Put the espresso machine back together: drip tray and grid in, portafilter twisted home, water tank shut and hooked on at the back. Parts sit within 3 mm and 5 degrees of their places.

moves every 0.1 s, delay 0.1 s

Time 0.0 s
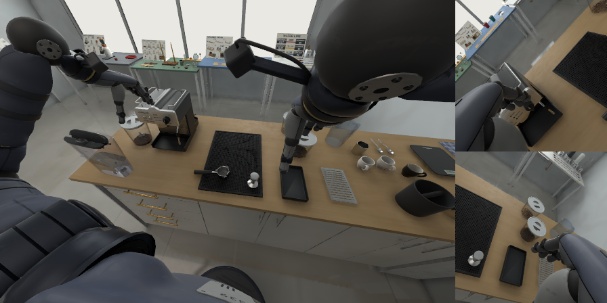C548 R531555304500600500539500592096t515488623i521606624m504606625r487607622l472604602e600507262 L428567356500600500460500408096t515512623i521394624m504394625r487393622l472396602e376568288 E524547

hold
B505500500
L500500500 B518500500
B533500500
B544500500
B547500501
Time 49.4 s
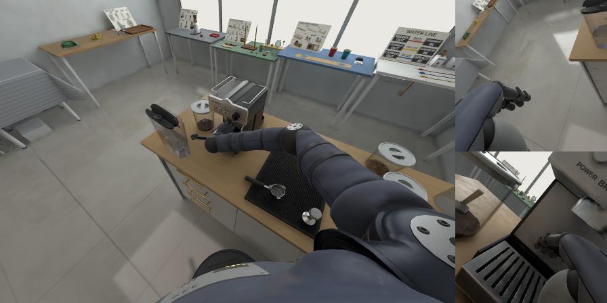C552 R495649396512590542526456586096t515483620i521610622m504610623r488610620l473604603e551583327 L365566284500600500526500404096t515512623i521394624m504394625r487393622l472396602e367567198 E485551

R504500504t500504500i500495502m500498501r500496500l499499501
R504500504t500520504i500486503m500492501r500495500l499498501
R504500504t501536503i500480503m500489500r499495500l499498501
R504500504t501538502i499479502m500488500
R505500504t501532499i500485499m500488499r500496500l500497501
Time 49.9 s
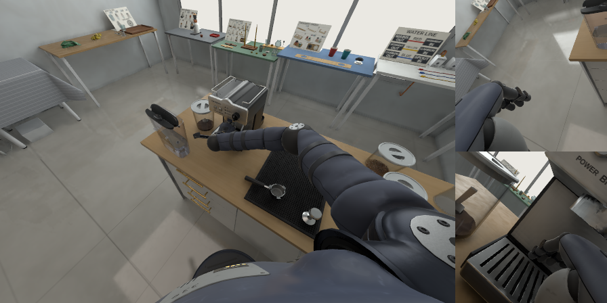C552 R497649398512590542526456586084t515497625i521594627m504598626r488599621l472598605e553583327 L365566284500600500526500404096t515512623i521394624m504394625r487393622l472396602e367567198 E485551

R506499506501500499500t499481497i500516497m500507500r500503500l500502499
R506499507501500499500t499476496
R505501506t498475495l500502499
Rt499490497l500501500
Rt500502500
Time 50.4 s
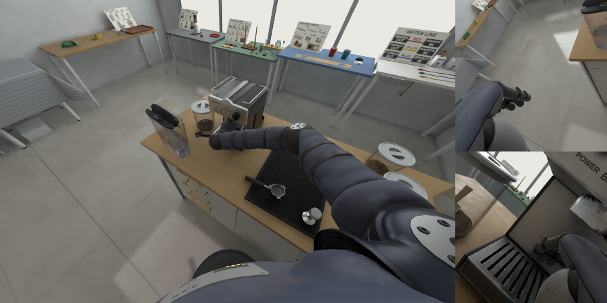C552 R499649400512590542526456586091t515492624i521597625m504597626r487599622l472598605e553582327 L365566284500600500526500404096t515512623i521394624m504394625r487393622l472396602e367567198 E485551

Rt500506502
Rt500505501
R500500500t500503501
hold
R501500501
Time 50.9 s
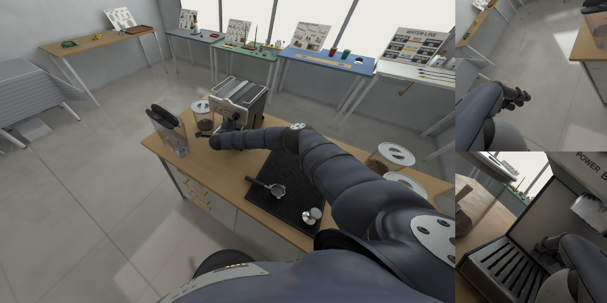C552 R499649400513590542526456586089t515495624i521598625m504598626r487599622l472599605e553583327 L365566284500600500526500404096t515512623i521394624m504394625r487393622l472396602e367567199 E485551

hold
hold
R500500500
hold
hold
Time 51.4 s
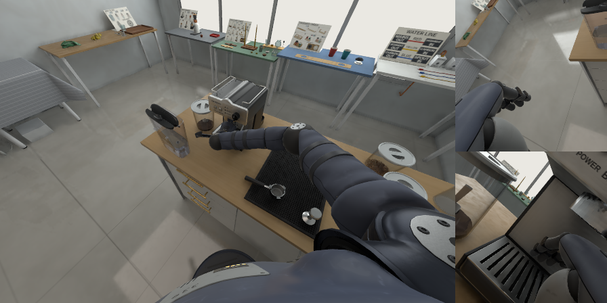C552 R499649400512590542526456586088t515495625i521598625m504598626r487599622l472599605e553583327 L365566284500600500526500404096t515512623i521394624m504394625r487393622l472396602e367567198 E485551

R499500496498500500500t500507500i500491500m500492500r500492500l500495502e500496502
R498500492497500501500t500511500i500487500m500488500r500488500l500492503
R498500491497500501500t500510500i500488500m500488500r500488500
R498501491497500501500t500508500i500495500m500495500r500495500l500493502
R498502492497500501500t500503500i500498500m500497500r500497500
